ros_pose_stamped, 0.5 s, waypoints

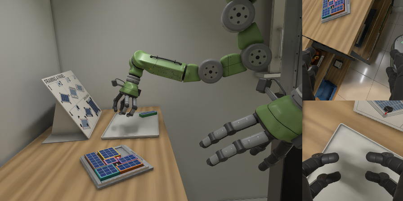R 523 -388 80, 43 10 -90, 22 -98 0, 41, tips 18 -29 131, 18 29 130, -18 29 130, -18 -29 130. L 392 201 138, 38 -55 -74, -92 -14 -36, 126, tips 18 74 147, 18 -74 147, -18 -74 147, -18 74 147. Base. Camera 665 527 350, -29 -93 -23, -95 31 -5
right_pose: {position: {x: 0.5230, y: -0.3882, z: 0.0802}, orientation: {x: -0.969, y: -0.108, z: -0.223, w: 0.027}}
right_gripper: {position: 0.0414}
right_thumb: {thumb_x: 0.0184, thumb_y: -0.0286, thumb_z: 0.1308}
right_index: {index_x: 0.0184, index_y: 0.0289, index_z: 0.1304}
right_middle: {middle_x: -0.0184, middle_y: 0.0291, middle_z: 0.1303}
right_ring: {ring_x: -0.0184, ring_y: -0.0287, ring_z: 0.1304}
left_pose: {position: {x: 0.3920, y: 0.2014, z: 0.1381}, orientation: {x: 0.668, y: -0.651, z: 0.352, w: 0.072}}
left_gripper: {position: 0.1261}
left_thumb: {thumb_x: 0.0184, thumb_y: 0.0740, thumb_z: 0.1466}
left_index: {index_x: 0.0184, index_y: -0.0741, index_z: 0.1465}
left_middle: {middle_x: -0.0184, middle_y: -0.0741, middle_z: 0.1465}
left_ring: {ring_x: -0.0184, ring_y: 0.0741, ring_z: 0.1465}
base: {forward: 0.0000, left: 0.0000, turn_left: 0.000}

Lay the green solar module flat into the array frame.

right_pose: {position: {x: 0.3949, y: -0.5345, z: 0.0596}, orientation: {x: -0.967, y: -0.109, z: -0.228, w: 0.025}}
right_gripper: {position: 0.0417}
right_index: {index_x: 0.0184, index_y: 0.0291, index_z: 0.1305}
right_middle: {middle_x: -0.0184, middle_y: 0.0293, middle_z: 0.1303}
right_ring: {ring_x: -0.0184, ring_y: -0.0285, ring_z: 0.1305}
left_pose: {position: {x: 0.3919, y: 0.2011, z: 0.1378}, orientation: {x: 0.668, y: -0.651, z: 0.352, w: 0.072}}
base: {forward: -0.0001, left: -0.0001, turn_left: 0.000}
